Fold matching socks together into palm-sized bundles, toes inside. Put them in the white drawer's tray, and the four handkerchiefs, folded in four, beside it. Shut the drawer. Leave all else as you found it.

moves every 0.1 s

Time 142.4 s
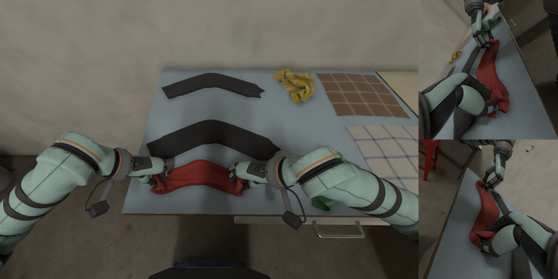C555 R519607291494600504415493551004t514534602i518549603m504551603e608591259 L467607294500600500411500455001t513471605i518458605m507458605e389597253 E500538

R498501501t501513495i500492497m500496499
R498501501t502518491i499489495m500494498
R497501501t503522489i499486494m500493498
R497501501t503522488i499485494m500493498
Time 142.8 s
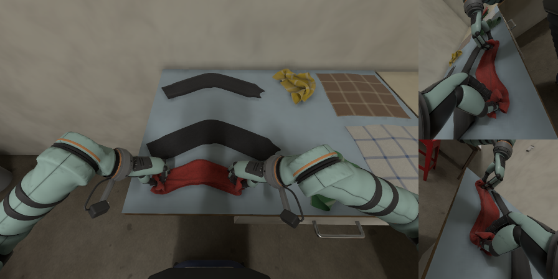C555 R518608292494600504415493552000t514536602i517547603m504547602e607591260 L467607294500600500411500455001t513471605i518458605m507458605e389597253 E500538

R498501501t503523488i500484493
R498501501t503523487i500483493m500494498
Rt503524487
R499501500i502483492m501494497
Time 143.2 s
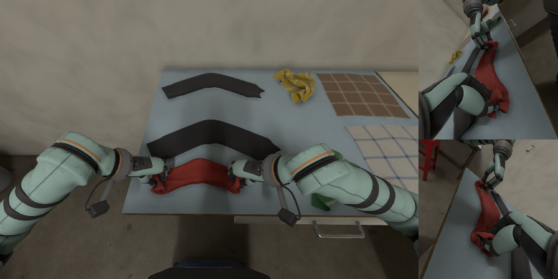C555 R517607292494600504415493552000t512536602i514547604m503546603e606591261 L467607294500600500411500455001t513471605i518458605m507458605e389597253 E500538

Rt505525486i503482492m501494497
Rm501493497
hold
R500500499t504525486
R499498500499499499500i500482491 L500501499500500499500
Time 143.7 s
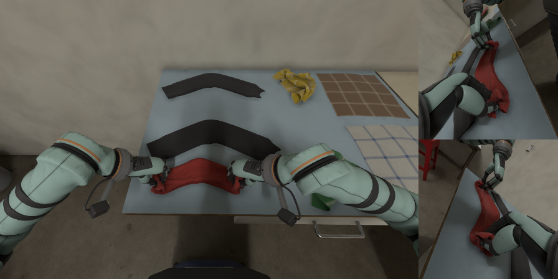C555 R517607292494600504415493552000t513536602i516547604m504545603e606591261 L467607294500600500411500455001t513471605i518458605m507458605e389597253 E500538

R498494501499498498500t504526486 L499501499501500498500
R497489501499497498500 L499500499501500498500
R496487500499497498500m500493497 L500500499501500498500
R495486501499498497500i498481491 L500499499502500497500
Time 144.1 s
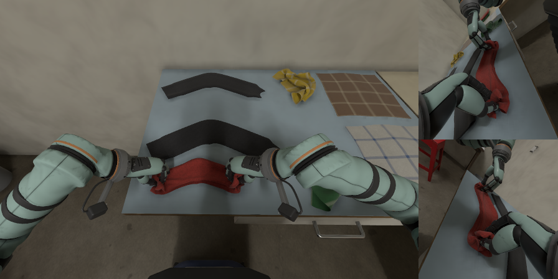C555 R516604293497600502413496548000t514536603i518547604m504545603e605587266 L467607293503600502411504455001t513471605i517458605m507458605e389598250 E500538

R494487502498497497500
R494489502498497497500t503526485 L499499499501500498500
R494490502499497498500m501493496 L500499499501500498500
R494491502499496498500i497481490 L500500499501500498500
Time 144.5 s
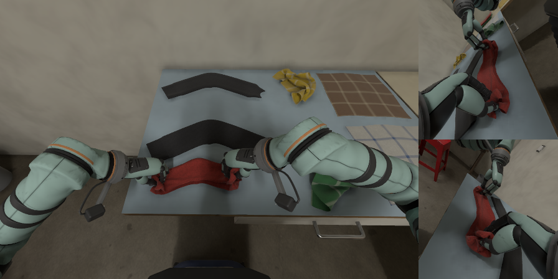C555 R514599294501600500410501545000t514536603i519547605m503545603e602581273 L467606293507600504411507455001t513471605i517458605m507458605e390600248 E500538

R493492502499496497500 L500500499501500498500
R492493503499496497500 L500499499
R491493503499496497500e487496512 L500499499501500499500
R490493503499496497500 L500499499501500498500
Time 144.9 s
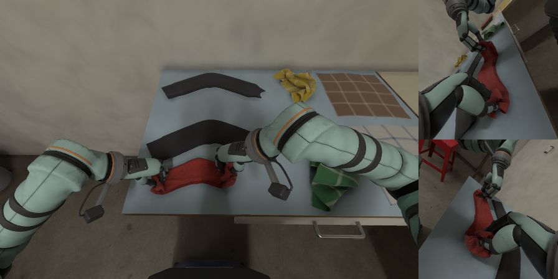C555 R510596295506600498408506539000t514537603i519547605m504545603e597578279 L467606293509600505411510455001t513471605i517458605m507458605e390601246 E500538

R490494504499496497500
R490494504499496497500 L500500499501500499500e504506496
R490495503499496498500 L500500499501500499500e505506495
R489496502499496498500 L500499499501500498500
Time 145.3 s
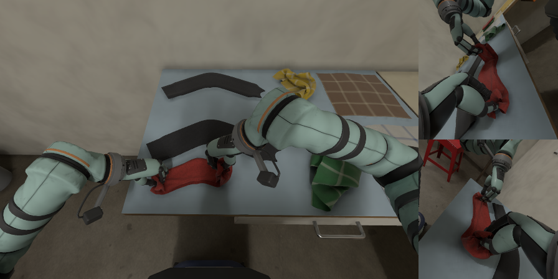C555 R506594297510599497406511533000t514537603i519547605m504545603e591574284 L467606293511599506412512455001t513471605i517458605m507458605e391603244 E500538

R492497501499497498500
hold
R500499500
hold
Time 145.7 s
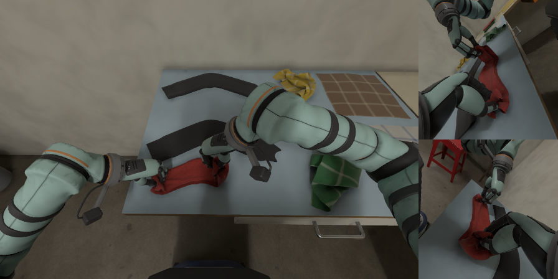C555 R504594298512599496406513530000t514537603i519547605m504545603e588573286 L467607293512599506412514455001t513471605i517458605m507458605e391603243 E500538

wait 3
R501499500
hold
R501499499
hold
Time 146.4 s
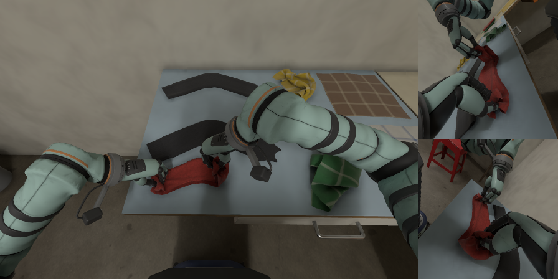C555 R504594298512599496406513530000t514537603i519547605m504545603e589574286 L467607293512599506412514455001t513471605i517458605m507458605e391603243 E500538

R500499499
hold
R498499500500498498500
R496499500500497497500 L500499499501500499500
R493500500499497497500 L500499499501500498500
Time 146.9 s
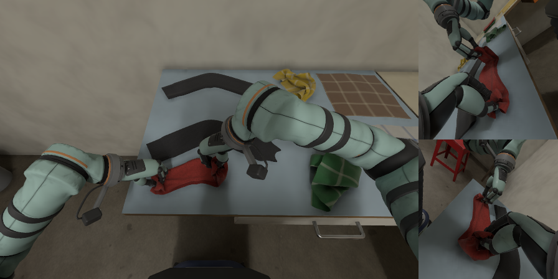C555 R503594298515599496405516527000t514537603i519547605m504545603e587572287 L467606293513599507412515455001t513471605i517458605m507458605e391603242 E500538

R489501500499496496500 L501499499501500498500
R487501501499495495500 L500499499501500498500
R487501501499495495500 L500499499501500498500
R488502501499495496500 L500499499501500498500
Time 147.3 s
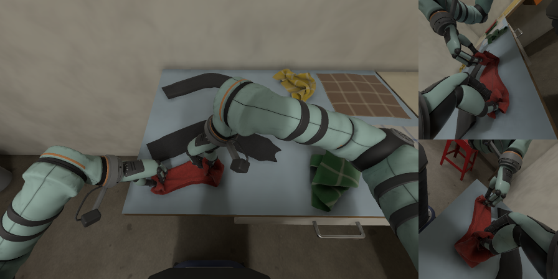C555 R497596299523597496405523520000t514537603i519547605m504545603e580570291 L467606293516598508412518455001t513471605i517458605m507457605e391605240 E500538

R488503501499495496500 L500499499501500498500
R490503501500496496500 L501499499501500498500
R492504501500497496500 L500499499501500498500
R492506500500497496500 L500499499502500498500
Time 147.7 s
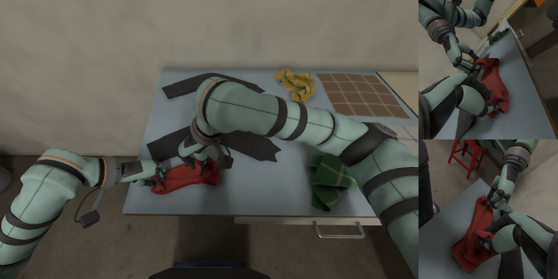C555 R493598300530595496406530514000t514537603i519547605m504545603e573568294 L467606293519598510413521456001t513471605i517458605m507457605e392606238 E500538

R492509500500497496500 L501499499502500498500
R494510501500497496500e487507500 L501499499501500498500
R495509500500497497500 L500499499501500498500
R496507499499498497500
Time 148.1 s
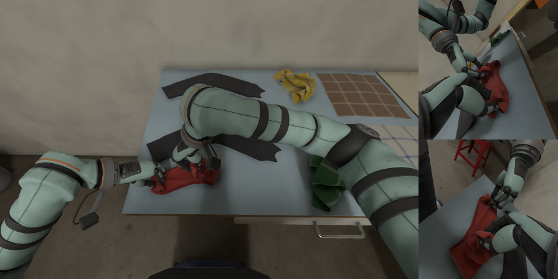C555 R490603300535593497407536510000t514537603i519547605m504545603e567570294 L467606293522597511414525456001t513471605i517458605m507457605e393607235 E500538

R497505500500498497500 L501499499501500499500
hold
hold
hold
Rt502524487i498482491m500493497
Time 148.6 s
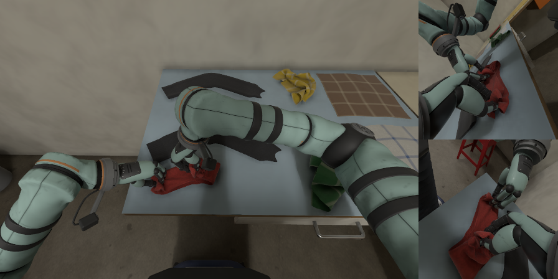C555 R490604301537593497408538508000t514537603i519547605m504545603e565570294 L467606293523597512414526456001t513471605i517458605m507457605e393608235 E500538

R500498499t501513494i498489496m499498499
Rt499498500i499499499m499504501
R500498499t499492502i501503501m499506502
R500497499t499488502i500507501m500509502
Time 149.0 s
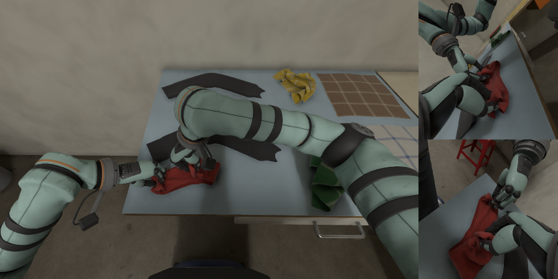C555 R489603301537593497408537508003t513533603i518548605m503549605e565570294 L467606293523597512414526456001t513471605i517458605m507457605e393608235 E500538

R500497499i500505501m500505502
R500498499t500492500i500506500m500506500
R500498499t500498500i500501500m500501500
R500498499t500496500i500505500m500505500
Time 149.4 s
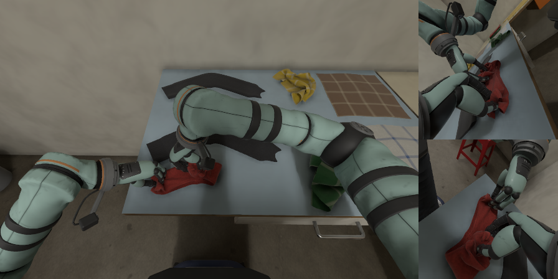C555 R489603301537593497408537508018t513524604i518554606m503554605e565569295 L467606293523597512414526456001t513471605i517458605m507457605e393608235 E500538

R500498499
Rm500503500
hold
R501498499
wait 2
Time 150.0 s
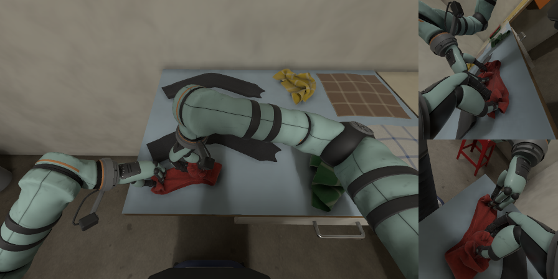C555 R489603301537593497408537508024t512521605i518558606m503557605e565569295 L467606293523597512414526456001t513471605i517458605m507457605e393608235 E500538

hold
R501493499500501502500
R502488499500501504500
R502483499500501506500
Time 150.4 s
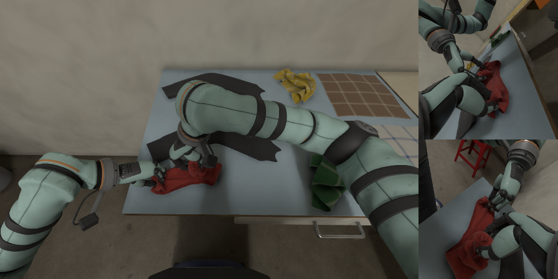C555 R489600301533594497406534509024t512521605i518558606m503557605e566569295 L467606293523597512414526456001t513471605i517458605m507457605e393608235 E500538

R503480500501502507500
R504483500501503507500
R506488500501504506500t500499500m500501500
R513491501501505505500
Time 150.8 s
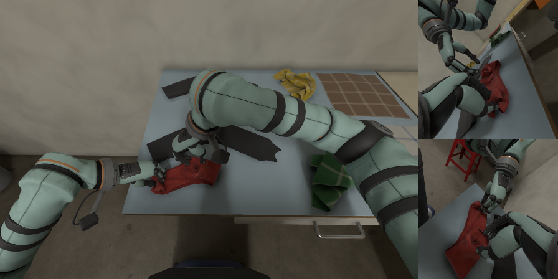C555 R491593301524597497404524515024t512521605i518558606m503558605e571568294 L467606293523597512414526456001t513471605i517458605m507457605e393608235 E500538

R521494500501506505500i500501500e525508492
R531495501502507506500e533511487
R537495501502508506500t500499500m500501500e540509483
R542495501501508506500i500501500e543507479
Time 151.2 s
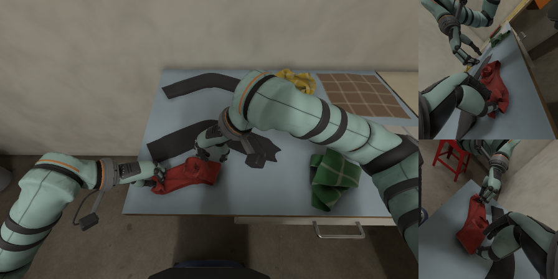C555 R504592302514599498405514526026t512520604i518559606m503559606e585571289 L467606293523597512414526456001t513471605i517458605m507457605e393608235 E500538

R544496502501508505500t500498500m500501500e545506475
R544497502501507505500e543505471
R543496502501507505500i500501500m500501500e540505468
R539497501501507504500
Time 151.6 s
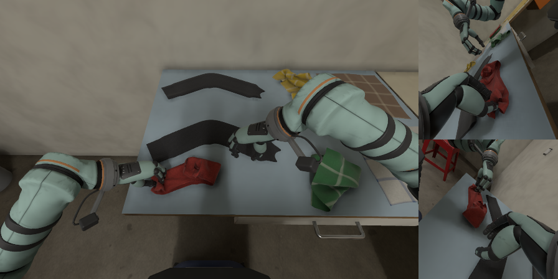C555 R523591303505600499407505537028t512519604i518559606m503560606e604574276 L467606293523597512414526456001t513471605i517458605m507457605e393608235 E500538

R534498500501506504500i500501500m500501500
R524498500501505504500
R516499500501504503500
R508499500
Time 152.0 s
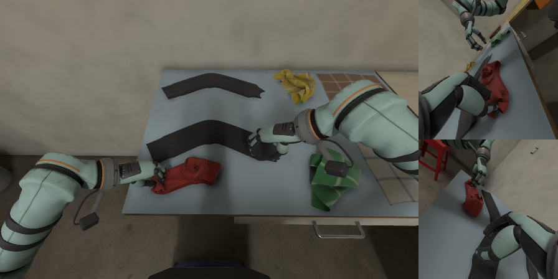C555 R532590303500600500410500543029t512519604i518560606m503560606e614574265 L466606293523597512414526456001t513471605i517458605m507457605e393608235 E500538

R502499500500501500500
hold
hold
hold
hold
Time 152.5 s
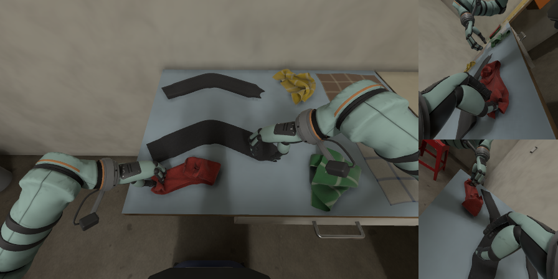C555 R533590303500600500410500544029t512519604i518560606m503560606e615574264 L467606293523597512414526456001t513471605i517458605m507457605e393608235 E500538

L501496500499500501500
L502493500498500502500
L504489501498500504500
L505486501498500505500
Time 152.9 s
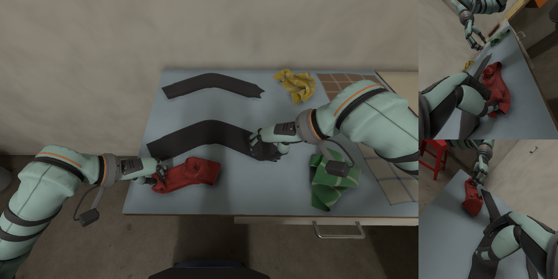C555 R533590303500600500410500544029t512519604i518560606m503560606e615574264 L468603294518598509413520455001t513471605i517458605m507457605e391605241 E500538

L506485501498500504500
L506486501498500504500
L507487501498501504500e501487527
L507489502498501504500e504488526
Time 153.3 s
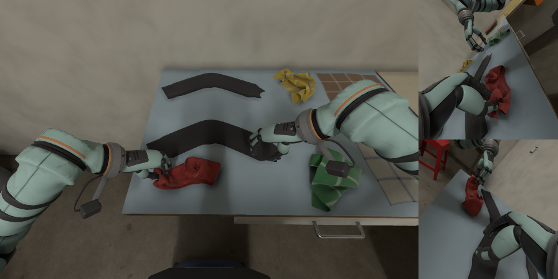C555 R533590303500600500410500544029t512519604i518560606m503560606e615574264 L470598294512599506411513455001t513471605i517458605m507458605e390598253 E500538

R500498499 L508490502497500504500e504486525
L509490502497500504500e505485525
L509490503498500504500
L509491503498500504500
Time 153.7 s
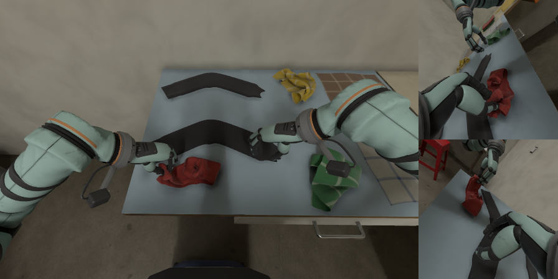C555 R532590303500600500410500544029t512519604i518560606m503560606e615574264 L474594296505600502411505455001t513471605i517458605m507457605e392591263 E500538

L510491503498500504500
L511492504498500504500
L511493504498500504500
L510494503498500504500
